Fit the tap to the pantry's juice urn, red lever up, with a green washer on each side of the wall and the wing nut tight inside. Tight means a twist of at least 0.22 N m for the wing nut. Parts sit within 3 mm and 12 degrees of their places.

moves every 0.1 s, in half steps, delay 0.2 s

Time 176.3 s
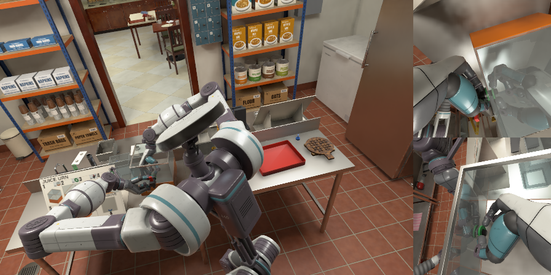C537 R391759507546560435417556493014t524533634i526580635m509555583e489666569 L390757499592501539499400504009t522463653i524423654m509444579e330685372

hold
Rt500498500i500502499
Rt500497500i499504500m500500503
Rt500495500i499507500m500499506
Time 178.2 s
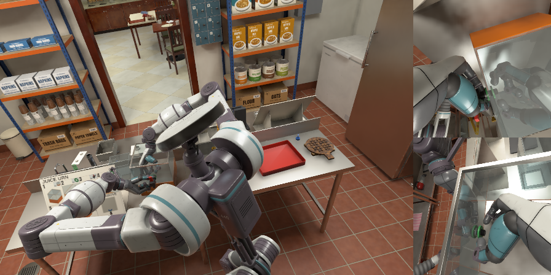C537 R390758509546560435417556493023t524528633i525588635m508554593e490665569 L390757499592501539499400504009t522463653i524423654m509444579e330685372

R496434522e513466499
R497418518e517460498
R499408518e517462498
R502402517e521458497 L500500500
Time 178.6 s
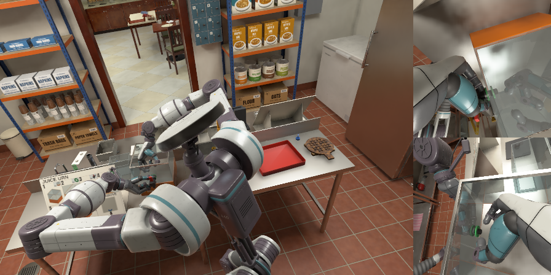C537 R390748514546560435417556493023t524528633i525588635m508554593e493661569 L390757499592501539499400504009t522463653i524423654m509444579e330685372

R503398519e519460497
R501390519e522456496
R504400518e516466496
R501432511e507474496
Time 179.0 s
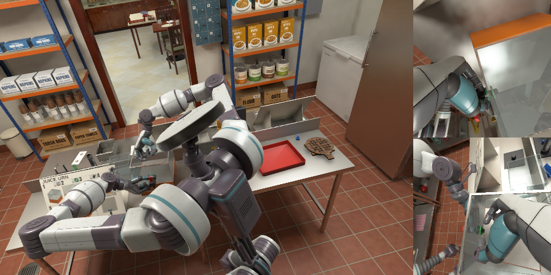C537 R390728518546560435417555493023t524528633i525588635m508554593e497653569 L390757499592501538499400504009t522463653i524423654m509444579e330685372

hold
R500500500
hold
hold
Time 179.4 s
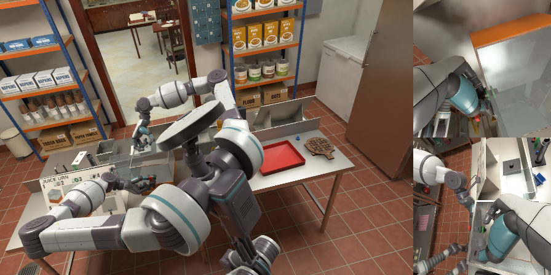C537 R390714520546560435417555493023t524528633i525588635m508554593e500647568 L390757499592501538499400504009t522463653i524423654m509444579e330685372

Rt500500501i499501502
R500500500t500494509i497510511
Rt500479518i496525518
Rt501468517i498532514
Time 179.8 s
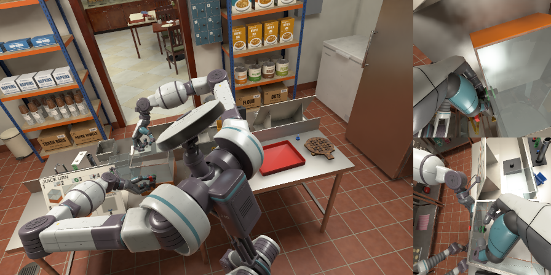C537 R391714520546560435417556493024t524527634i525590637m508554593e500648568 L390757499592501539499400504009t522463653i524423654m509444579e330685372

Rt498467508i500525505
Rt497479501i501512500
Ri500506499
hold
